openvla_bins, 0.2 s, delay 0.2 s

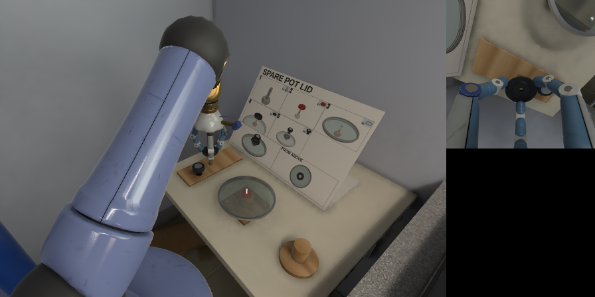R -42 5 833, 1 80 60, -81 36 -47, 47, tips 0 -31 146, 28 17 146, -27 15 146. Base. Camera 1398, 0 -80 -60

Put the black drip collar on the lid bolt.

146 140 99 128 137 134 58 128 128 128 128 128 128 128 128 128 128 128 128
